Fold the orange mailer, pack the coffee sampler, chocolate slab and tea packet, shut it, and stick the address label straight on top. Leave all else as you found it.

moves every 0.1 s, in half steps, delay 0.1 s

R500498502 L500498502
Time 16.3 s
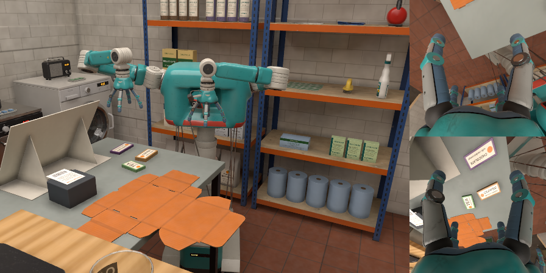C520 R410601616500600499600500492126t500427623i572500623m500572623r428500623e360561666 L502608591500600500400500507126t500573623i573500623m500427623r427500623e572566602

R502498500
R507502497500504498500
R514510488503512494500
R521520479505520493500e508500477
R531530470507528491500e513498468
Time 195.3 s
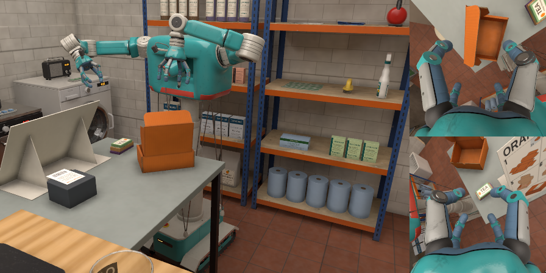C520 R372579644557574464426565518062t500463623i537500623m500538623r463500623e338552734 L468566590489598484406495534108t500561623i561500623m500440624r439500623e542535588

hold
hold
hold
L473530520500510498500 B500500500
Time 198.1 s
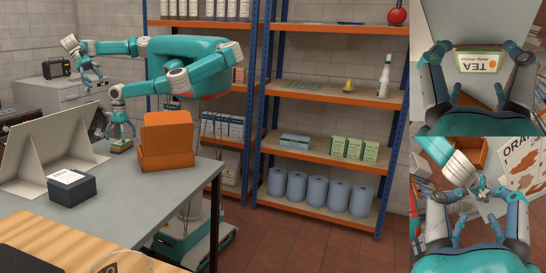C520 R372579644557574464426565518062t500463623i537500623m500538623r462500623e338552734 L401643631500600500462500592108t500561623i561500623m500440624r439500623e471573620

L503542505t500492500i491500501m500508501r509500501
L503546505t500497500i498500500m500501500r502500500
L502536502t500501500i501500500r499500500
L502534502t500503500m500498499
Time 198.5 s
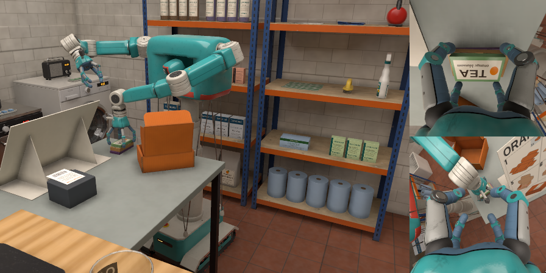C520 R372579644557574464426565518062t500463623i537500623m500538623r462500623e338552734 L401651631500600500461500592098t500555623i556500624m500444624r444500624e471577623

L502530500
L502518502
hold
hold
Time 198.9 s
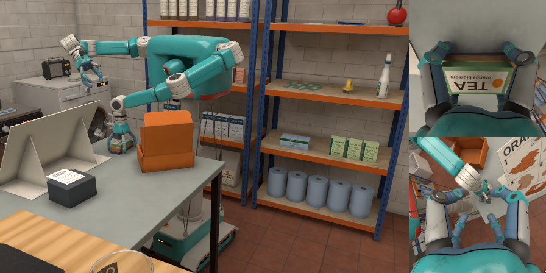C520 R372579644557574464426565518062t500463623i537500623m500538623r462500623e338552734 L402657631500600500461500592103t500558623i558500623m500442623r442500623e470580626

Lt500494500i496500500m500504500r504500500
Lt500486500i489500500m500512500r511500500
Lt500488500i488500500m500512500r511500500
Li489500500m500512500r511500500
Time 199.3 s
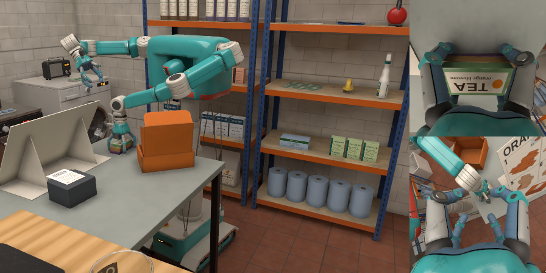C520 R372579644557574464426565518062t500463623i537500623m500538623r462500623e338552734 L402657631500600500462500592093t500552624i554500623m500446623r446500623e470580626

Lt500509500i488500500m500512500r512500500
Lt500508500i499500500m500502500r501500500
Lt500501499i494500499m500506499r505500499
Lt500493500i488500499m500511499r509500499
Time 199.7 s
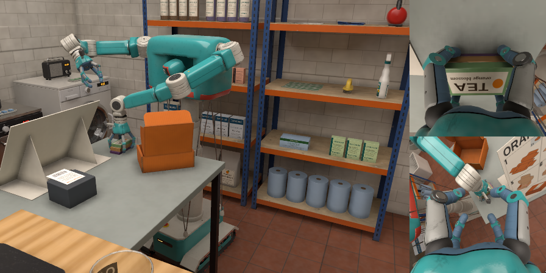C520 R372579644557574464426565518062t500463623i537500623m500538623r462500623e338552734 L402657631500600500462500592084t500553624i547500624m500456623r456500624e470580626

Lt500491500i485500498m500513498r511500498
Lt500494500
hold
Lr508500499
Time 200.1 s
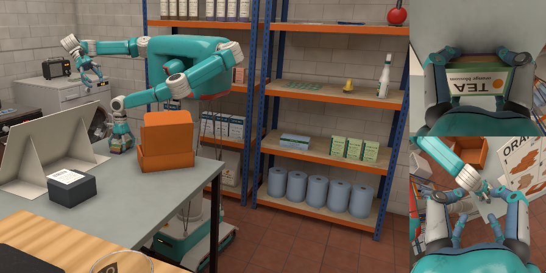C520 R372579644557574464426565518062t500463623i537500623m500538623r462500623e338552734 L402657631500600500462500592078t500549623i546500623m500457623r459500623e470580626

R502496500
L502496500
hold
R502498502 L502492500
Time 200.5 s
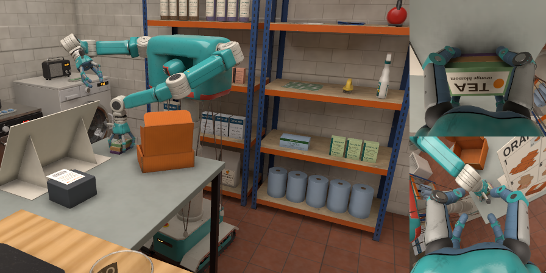C520 R372579643557574464426565518062t500463623i537500623m500538623r462500623e338552734 L402657631500600500462500592078t500549623i546500623m500457623r459500623e470580626

L502470502
L502446500
L507442497500502500500
L517450494500508500500
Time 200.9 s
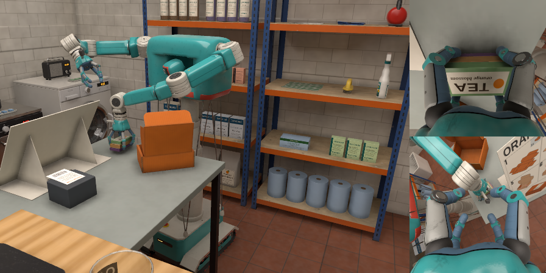C520 R372579643557574464426565518062t500463623i537500623m500538623r462500623e338552734 L402650631499600500462500592078t500549623i546500623m500457623r459500623e471576621

L541456484500518498500
L563456471500530500500
L580454464500536500500e574482424
L587456462500540500500
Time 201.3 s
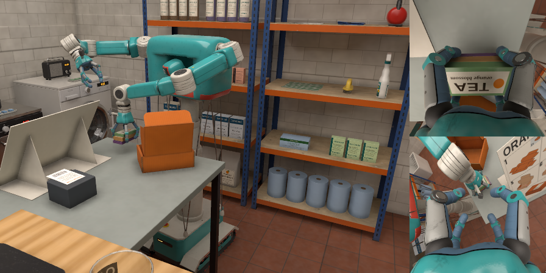C520 R372579643557574464426565518062t500463623i537500623m500538623r462500623e338552734 L412641626499600500477500597078t500549623i546500623m500457623r459500623e482572607

L584458464500540498500
L580460466500538498500
L578460467500536500500
L578462465500536500500
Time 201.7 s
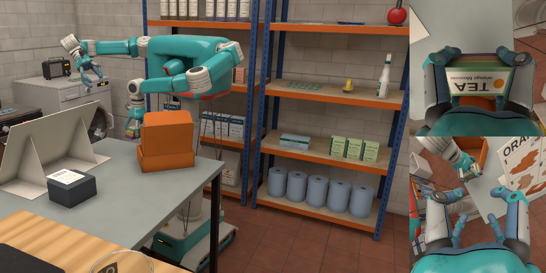C520 R372579643557574464426565518062t500463623i537500623m500538623r462500623e338552734 L429633618500600500506500600078t500549623i546500623m500457623r459500623e499566595

L578462465500536498500
L576460467500534498500
L576460467500534500500
L572462468500534500500
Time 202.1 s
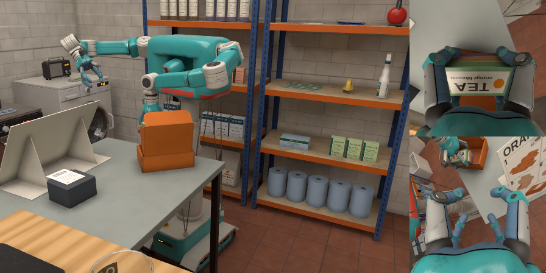C520 R372579643557574464426565518062t500463623i537500623m500538623r462500623e338552734 L444626611500600500529500596078t500549623i546500623m500457623r459500623e511560590

L545476481500522500500i487499498m501512498r508499499
L517490494i487499498m501512498r508499499
Li487499498m501512498r508499499
Li487499499m501511499r508499499
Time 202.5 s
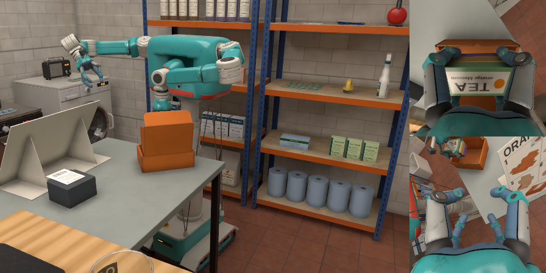C520 R372579643557574464426565518062t500463623i537500623m500538623r462500623e338552734 L454621607499600500544500590078t500549623i546500623m500457623r459500623e522556587

Li487499499m501511499r508498499
Li487498499m502511499r508498499
Li486498498m502512498r508498499
L503518490492500497500i486498498m502512498r508498499
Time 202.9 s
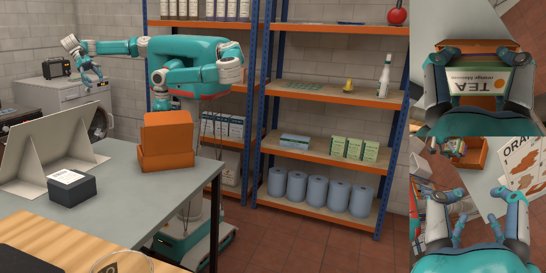C520 R372579643557574464426565518062t500463623i537500623m500538623r462500623e338552734 L454621607500600500544500590078t500549623i546500623m500457623r459500623e522556587

L510556471479500491500i486498498m502512498r508498499
L514584462473500490500i487498498m502512498r508498499
L514590462475498492500i487498498m502511498r508498499
L511586467484500496500i487498498m502511498r508498499
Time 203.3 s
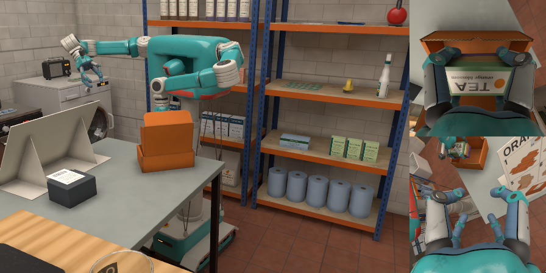C520 R372579643557574464426565518062t500463623i537500623m500538623r462500623e338552734 L455632601505599488544509589078t500549623i545500623m500457623r459500623e520561588

L510584473492500499500i487498499m502511498r508498499
L509572481i487498499m502512499r508498500
L506552489i487498499m502512499r508498500
L503528494t500498500i493499500m501506500r504499500
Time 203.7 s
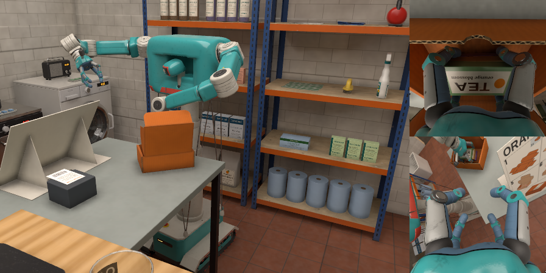C520 R372579643557574464426565518062t500463623i537500623m500538623r462500623e338552734 L457651594507598480544515588078t500549623i546500623m500457623r459500623e518570590

L502510498t500501500i499500500m500500499r500500499
Lt500502500i501500500m500499500r499500500
Lt500503500i503500500m500498500r497500500
Lt500504500i504500500m500497500r496500500
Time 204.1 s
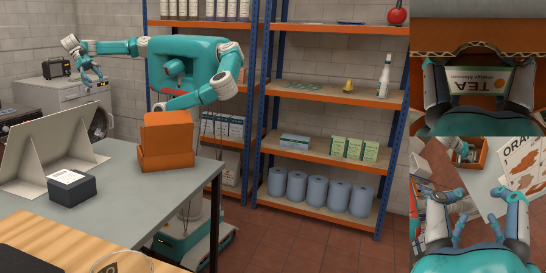C520 R372579644557574464426565518062t500463623i537500623m500538623r462500623e338552734 L458655594507598480544515588081t500550623i547500623m500456623r457500623e518572591

Lt500507500i507500500m500491500r489500500
Lt500507500i508500500m500490500
Lt500506500i507500500r493500500
Li506500500m500498500
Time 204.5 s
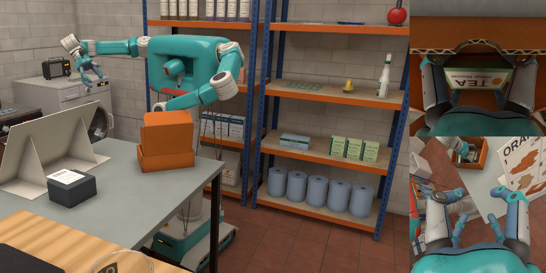C520 R372579644557574464426565518062t500463623i537500623m500538623r462500623e338552734 L458655593506598481544515588094t500555623i552500623m500448623r449500623e518572591

hold
Lt500502499
Li503500499
Lt500498500
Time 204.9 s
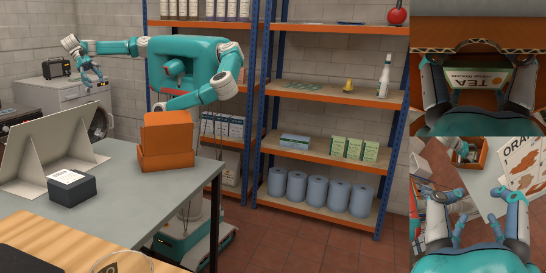C520 R372579644557574464426565518062t500463623i537500623m500538623r462500623e338552734 L458655593506598481544515588099t500558623i555500623m500446623r446500623e518572591

Lt500492500i495500500m500506500r506500500
Lt500487501i488500501m500512500r512500500
R511498496 L499484504t500486500i484500500m500515499r515500499
R526500488 L499456510t500493500i489500500m500508500r508500500
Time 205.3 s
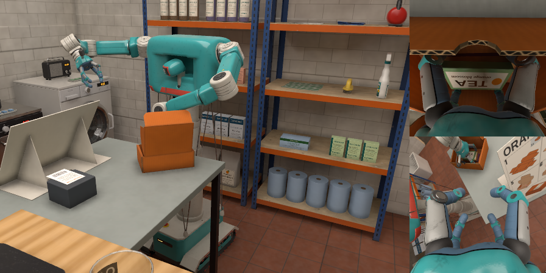C520 R372579644557574464426565518062t500463623i537500623m500538623r462500623e338552734 L458655594506598481544515588088t500552623i552500623m500451623r451500623e518572591

R539502482 L496434512t500498500i498500500m500501500r501500500
R542502478 L496430514t500502500i504500500m500496500r496500500
R544502478 L493430521506500501500t500501500i502500500m500499500r498500500
R544502478 L489428531514500504500t500499500i499500500m500501500r501500500
